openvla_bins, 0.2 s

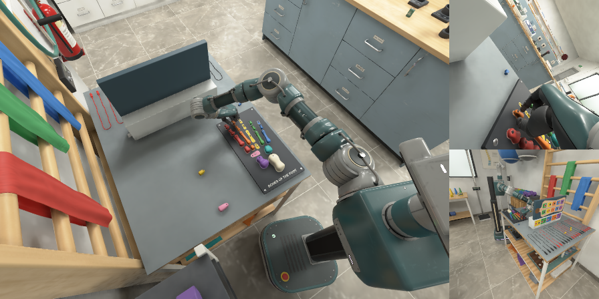R 42 -136 1059, 39 54 75, 77 -63 6, 4, tips 15 34 124, 16 62 126, 7 44 68, -10 41 61, -22 40 55. Base. Camera 1692, -2 -48 -88

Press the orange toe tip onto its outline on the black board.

128 128 128 128 128 128 29 128 127 128 128 127 128 128 128 129 128 128 128 128 128 128 128 128 128
